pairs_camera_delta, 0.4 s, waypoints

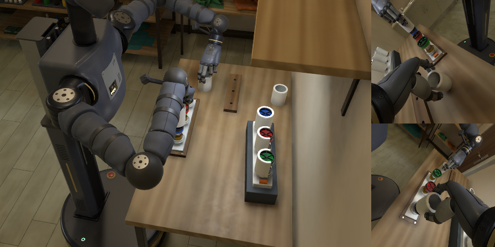R -29 -47 1313, -3 77 64, 21 -62 76, 52, tips 15 14 124, 24 80 126, 7 80 125, -10 43 56, -22 42 51. L 86 -211 1619, -1 71 70, 37 -64 67, 68, tips 15 -5 124, 24 -88 126, 6 -88 125, -10 -40 66, -21 -39 60. Base. Camera 1075, 0 -70 -71

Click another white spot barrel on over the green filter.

R: position x=-2 y=+11 z=+4 rotation rx=-0.4 ry=+0.1 rz=+0.0 grip=-15 thumb thumb_x=+1 thumb_y=+18 thumb_z=-3 index index_x=-1 index_y=-9 index_z=-1 middle middle_x=+0 middle_y=-9 middle_z=-2 ring ring_x=+0 ring_y=+0 ring_z=+0 little little_x=+0 little_y=+0 little_z=+0 | L: position x=-1 y=+10 z=+8 rotation rx=+0.0 ry=+0.1 rz=-0.1 grip=-23 thumb thumb_x=+0 thumb_y=-12 thumb_z=+0 index index_x=+0 index_y=+11 index_z=+0 middle middle_x=+0 middle_y=+12 middle_z=+0 ring ring_x=+0 ring_y=+0 ring_z=-1 little little_x=+0 little_y=+0 little_z=+0 | base forward=+0 left=+0 turn_left=+0.0
